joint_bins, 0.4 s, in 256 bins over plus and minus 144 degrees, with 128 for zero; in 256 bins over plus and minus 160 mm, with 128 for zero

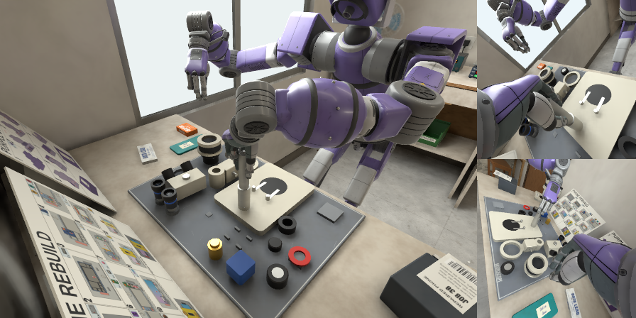R joints 63 67 2 117 91 -92 -7, 446 -311 218, 0 0 -100, 76 65 0, 4, tips 15 37 125, 24 56 125, 6 57 125, -10 40 66. L joints 119 15 -77 55 116 -88 -75, 572 0 148, 0 0 -100, 44 90 0, 22, tips 20 -27 125, 24 -63 126, 7 -64 126, -10 -43 58. Torso joints 341. Base. Camera 932 361 514, -58 -60 -55, -72 69 -1

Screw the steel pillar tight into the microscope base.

128 128 128 128 128 128 128 12 128 128 128 128 128 128 128 128 128 128 128 128 129 140 122 154 112 152 178 82 125 130 128 128 123 128 128 124 128 128 130 133 129 128 128 128
